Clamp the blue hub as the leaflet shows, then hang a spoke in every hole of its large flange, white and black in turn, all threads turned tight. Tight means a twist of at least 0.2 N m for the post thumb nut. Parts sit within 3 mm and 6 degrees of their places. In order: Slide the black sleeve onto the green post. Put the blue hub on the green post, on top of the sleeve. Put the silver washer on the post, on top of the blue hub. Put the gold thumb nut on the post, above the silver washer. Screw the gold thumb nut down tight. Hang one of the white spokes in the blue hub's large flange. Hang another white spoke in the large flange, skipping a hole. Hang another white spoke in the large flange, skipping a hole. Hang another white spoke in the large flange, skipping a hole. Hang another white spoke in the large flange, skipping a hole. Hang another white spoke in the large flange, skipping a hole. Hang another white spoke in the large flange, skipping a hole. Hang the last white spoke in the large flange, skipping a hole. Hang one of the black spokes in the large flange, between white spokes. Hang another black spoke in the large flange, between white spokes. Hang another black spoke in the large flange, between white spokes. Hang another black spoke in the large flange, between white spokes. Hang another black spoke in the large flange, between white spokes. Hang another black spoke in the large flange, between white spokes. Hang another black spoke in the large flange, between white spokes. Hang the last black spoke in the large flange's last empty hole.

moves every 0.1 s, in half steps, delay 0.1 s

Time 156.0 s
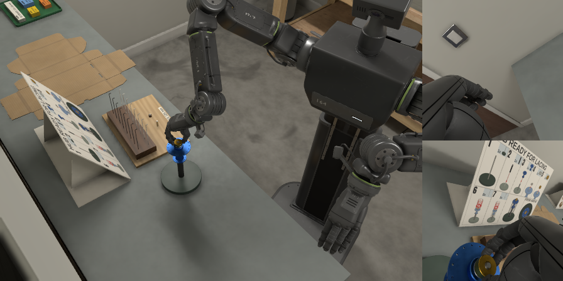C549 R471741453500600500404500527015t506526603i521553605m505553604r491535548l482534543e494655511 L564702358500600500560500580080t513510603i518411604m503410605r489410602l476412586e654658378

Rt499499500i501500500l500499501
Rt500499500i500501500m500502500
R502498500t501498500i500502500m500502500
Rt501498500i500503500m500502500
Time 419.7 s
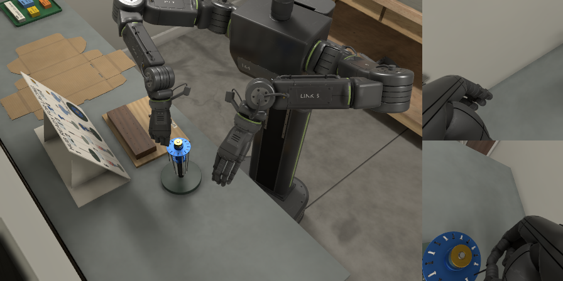C549 R463742452501599514495514401000t512533590i516542592m506536558r492534552l482533547e432677535 L507703401500600500560500580080t513510603i518411604m503410605r489410602l476412586e598657422

R500532504t501501499i500499499
R502512502t500499500i500501500
R502500502t500498500
R502490500t500498500i499502501
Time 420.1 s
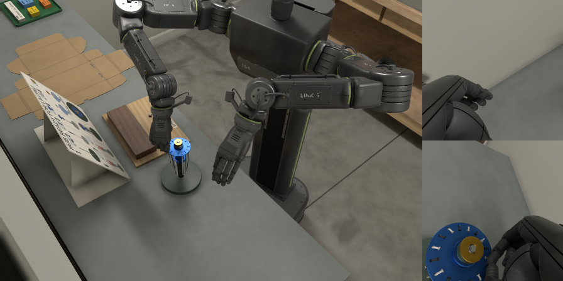C549 R463746452502599515493515401000t512532590i516543592m506536559r492534552l482533547e432679534 L507702402500600500560500580080t513510603i518411604m503410605r489410602l476412586e598657422

R506468502498504502500t500496500i499505500e504478502
R512442504494510502500t501493500i499510500m500500502r500500502l500500501
R528410507486522504500t502496500
R540390507480532503500l500500501
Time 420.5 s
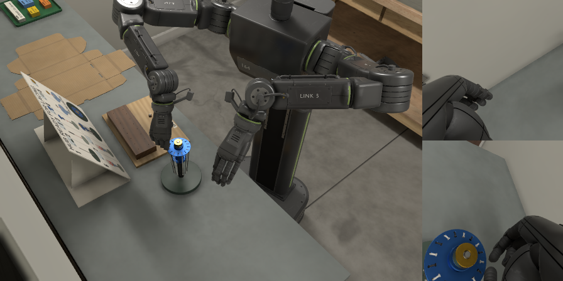C549 R465738452502599511487512401005t513526590i515551592m506536560r492534554l482533548e432674536 L507703401500600500560500580080t513510603i518411604m503410605r489410602l476412586e598657422

R544394508480536503500i500501500m500500502r500500501l500500501
R538412507482532503500r500500501l500500501e516452501
R524446505
R512472502494510502500l501500501
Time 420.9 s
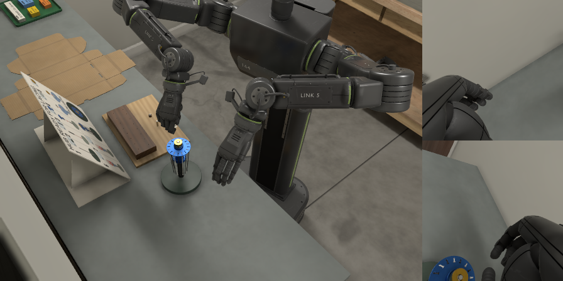C549 R471723453501600501470501405006t514526590i515552592m506536562r492534555l482533549e434668537 L507702402500600500560500580080t513510603i518411604m503410605r489410602l476412586e598657422

hold
R500498502
hold
hold
